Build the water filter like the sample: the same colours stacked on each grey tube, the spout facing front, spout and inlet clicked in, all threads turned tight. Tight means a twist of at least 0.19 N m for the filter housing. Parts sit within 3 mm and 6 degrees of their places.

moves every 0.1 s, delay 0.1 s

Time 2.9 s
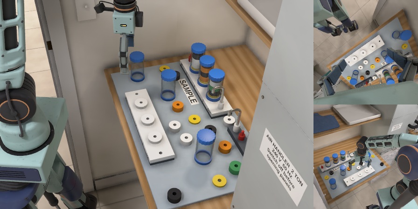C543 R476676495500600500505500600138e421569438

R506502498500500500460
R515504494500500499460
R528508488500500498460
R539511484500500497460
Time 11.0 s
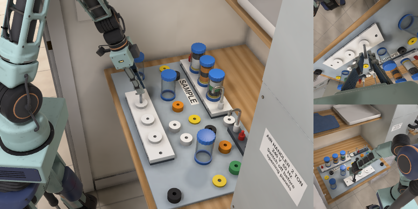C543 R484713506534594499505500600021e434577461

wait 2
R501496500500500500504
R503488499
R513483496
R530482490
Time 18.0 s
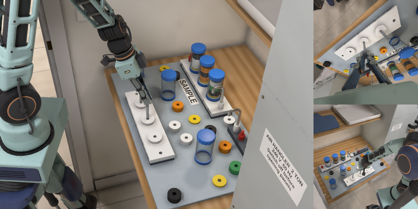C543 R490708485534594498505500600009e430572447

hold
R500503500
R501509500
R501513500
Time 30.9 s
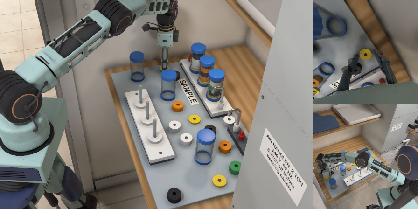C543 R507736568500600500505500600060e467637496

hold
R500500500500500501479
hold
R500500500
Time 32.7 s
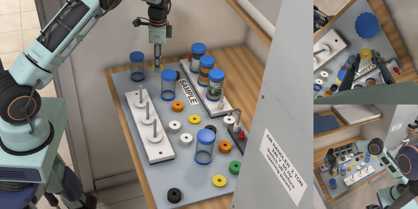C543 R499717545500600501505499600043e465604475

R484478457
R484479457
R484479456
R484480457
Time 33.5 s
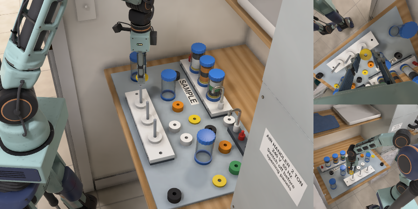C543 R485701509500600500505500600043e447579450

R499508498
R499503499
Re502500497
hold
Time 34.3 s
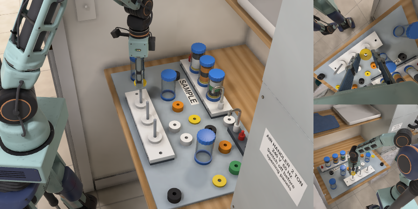C543 R484705506499600500505500600043e448579449

R501537500
R500542500501500499500
R500540500
R499525500
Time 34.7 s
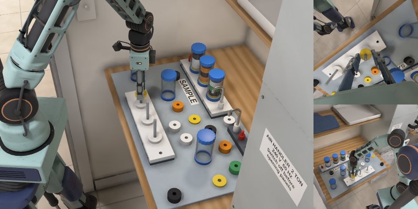C543 R485720506499600500505500600043e455585454

R500511500
hold
hold
R500500500500500500510
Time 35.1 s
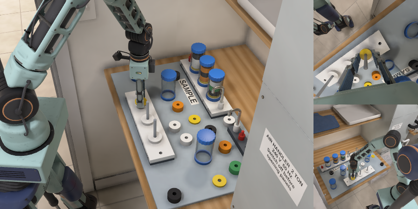C543 R484727506500600500505500600043e458588458

R500500500500500500508
hold
hold
R500499500500500500507
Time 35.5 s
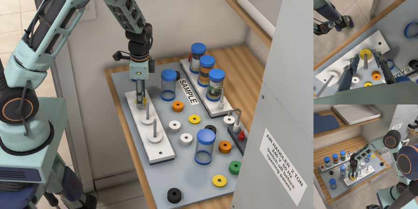C543 R484727506500600500505500600051e458588458

R500492500
R502486500
R514484496
R527486492
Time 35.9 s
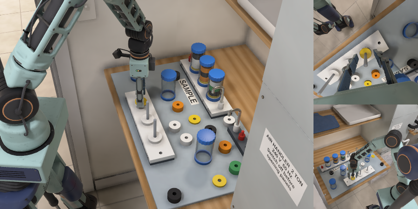C543 R485723506500600500505500600058e457586456

R537493483
R542501475
R541504467
R536506462e516507478
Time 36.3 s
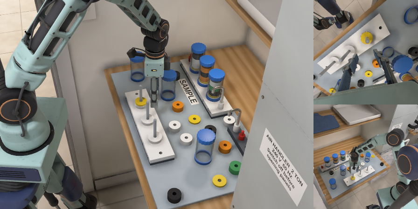C543 R500720500500600500505500600058e461588450

R530510464e516508480
R526515469e516511486
R516517481e513510494
R506516493e509509500
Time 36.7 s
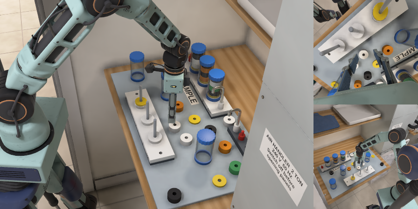C543 R514724485499600501505499600058e469592442

R501509499
hold
R499500500
hold
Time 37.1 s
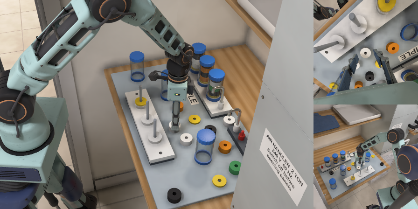C543 R515729483500600500505500600058e471594442

hold
hold
R500511500
R500522500
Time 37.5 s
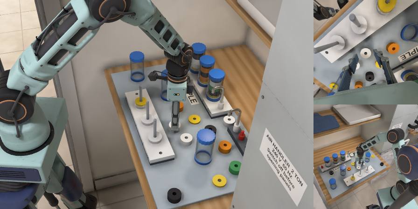C543 R515729483500600500505500600058e471594442

R500519500
R500508500
hold
hold
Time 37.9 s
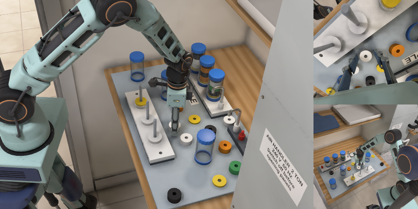C543 R515736483500600500505500600058e474598444

R500500500500500500479
hold
hold
hold
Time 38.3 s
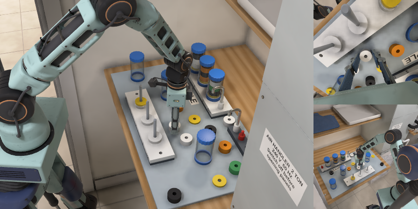C543 R515736483500600500505500600040e474598444

R500499500
R500493500
R499485501
R492475507
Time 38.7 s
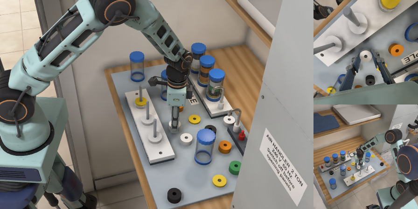C543 R515733483500600500505500600040e474597444

R484467513
R477464520
R472465524
R470466525
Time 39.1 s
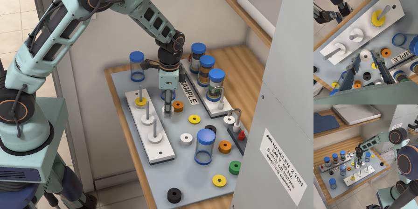C543 R507720489500600500505499600040e465589444

R468467526
R468468525
R468470524
R472478520
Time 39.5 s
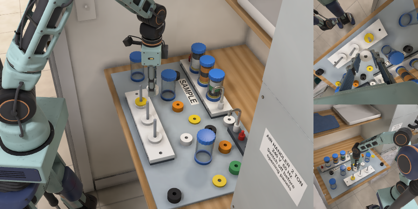C543 R493705500501600500505500600040e452580446

R477487518
R486500511
R493510505
R498509501
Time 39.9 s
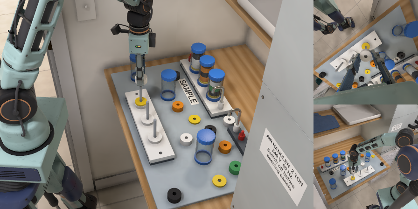C543 R485701506500600500505500600040e446578448

R500503500
hold
R500500500
R500501500
R500506500
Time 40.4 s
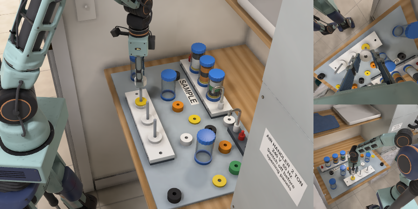C543 R485703506500600500505500600040e447578448

R500513500
R500524500
R500533500
R500537501e521516512
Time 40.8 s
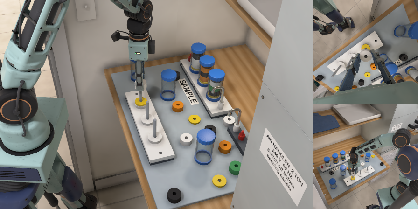C543 R484709506500600500505500600040e450580450

R500536500
R500524500
R500511500
hold
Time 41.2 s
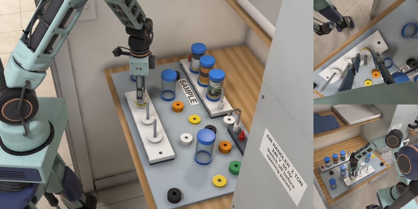C543 R484723506499600500505500600040e457587455

hold
R500501499500500500510
R500501499500500500509
hold
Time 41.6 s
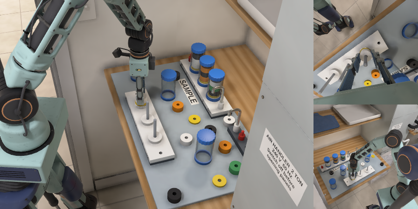C543 R484724506500600500505500600040e458587456

hold
R500498501500500500509
R501492500500501500500
R505486499500504500500
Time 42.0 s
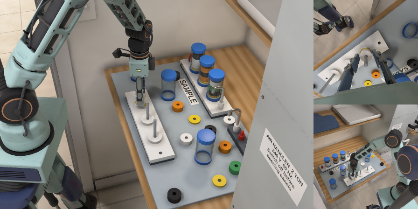C543 R484724506500600500505500600049e458587456

R517482495500508500500
R531483490500512500500
R542490484500515500500
R545497480500515501500
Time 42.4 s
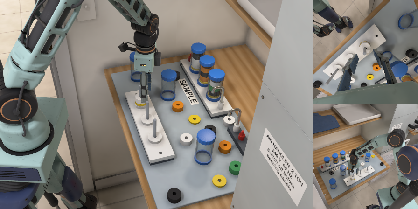C543 R492717504500600500516500599058e457585452

R545501478500514501500
R546502476500514500500
R545503475500514499500
R545503476500513499500
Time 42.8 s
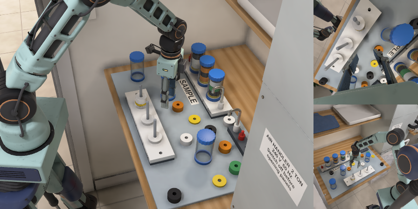C543 R512716495499600500537500593058e464589448

R546504478500513500500e521517492
R548504482500514500500e523521494
R549506488500514499500e524525499
R550507495499514499500
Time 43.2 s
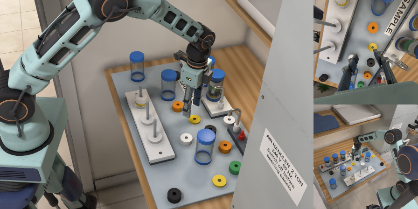C543 R532718486498600501556500583058e473597445

R550509502499514499500
R549511508500514499500
R545514512500514498500
R537516513500512498500
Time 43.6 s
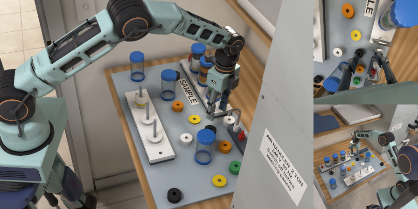C543 R554722486498600500572501569058e484613449

R522516510500508499500
R510514505500505499500
R503507502
hold
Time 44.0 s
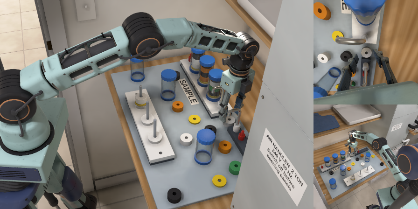C543 R564729489498600500581501558058e490628455

R500500500
hold
R500503500
R500513500
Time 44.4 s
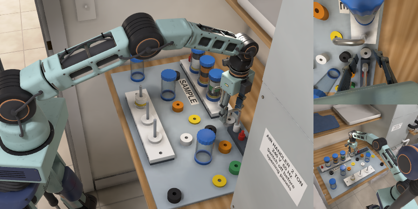C543 R564729490499600500581500558058e490628455

R500521500
R500517500
R501506500
R500501500
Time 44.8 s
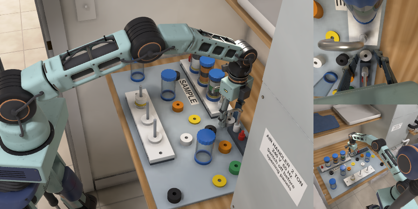C543 R565736490499600500581501558058e491632455

hold
R500500500500501500479
hold
R500500500500500500500
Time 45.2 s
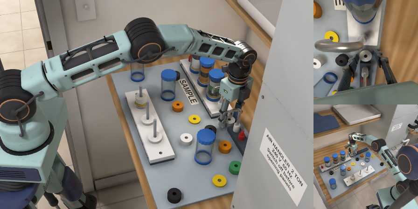C543 R565736490499600500582500558052e491632455

hold
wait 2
R500498500
R499492500500499500500
R495485499500496500500
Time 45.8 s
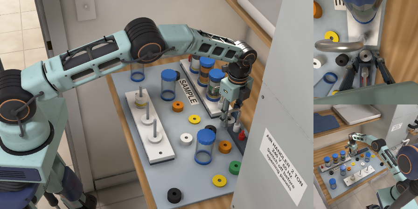C543 R565736490499600500582500558041e491632455

R483477495500492500500
R471472492500489500500
R460472492500487501500
R454475493500485501500e475452482
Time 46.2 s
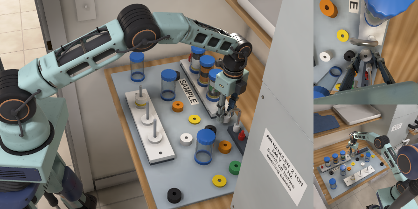C543 R558727488500600500575500566041e487618452

R452478496500486501500
R450479500500486502500
R450480507500486502500
R451482513500486501500
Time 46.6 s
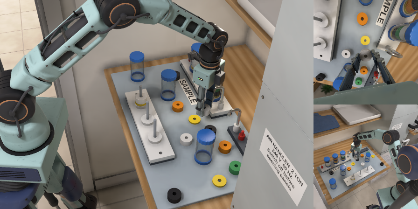C543 R537716486500600501559499581041e475599446

R452482517499487501500
R454483520499487501500
R454483521500487501500
R453483521500487501500
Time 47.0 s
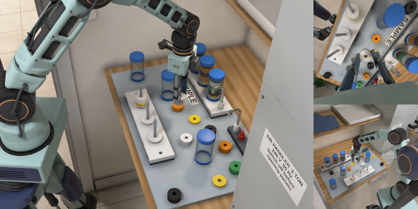C543 R516708492500600500541500591041e462587446

R453484520500486501500
R454486520499486501500
R457490520500486501500
R463496517500486500500
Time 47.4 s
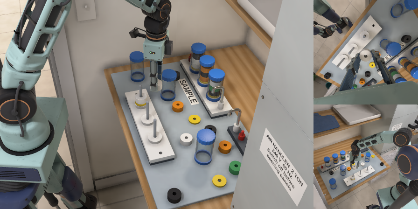C543 R496702501500600500521500598041e450579447

R476504511500489500500
R489510506500494501500
R497508502500497501500
hold
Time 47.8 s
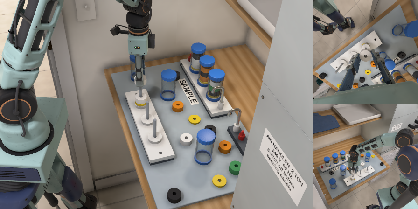C543 R485702506500600500506500600041e446578449

hold
hold
R501506500
R501513500e510505501
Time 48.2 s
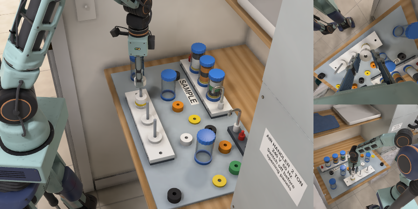C543 R484703506500600500504500600041e447578449

R501519500
R501523500
R499525501
R500524500
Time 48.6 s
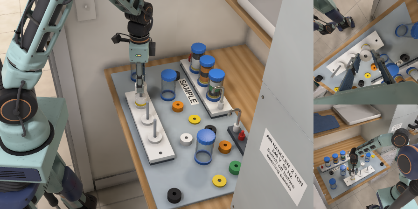C543 R485711506500600500505500600041e452581451

R500516500
R500508500
hold
hold
